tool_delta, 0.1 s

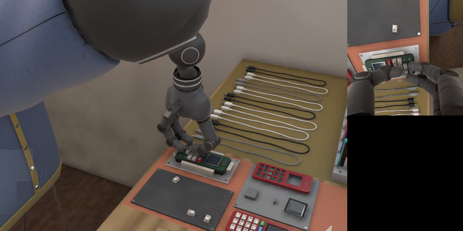R 44 549 758, 6 99 8, -79 0 61, 9, tips 0 -17 159, 15 16 161, -15 13 159. Camera 573, 0 52 86, 100 -1 0

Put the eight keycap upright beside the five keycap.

R500500492500500500501t500499501i500500500m500500500
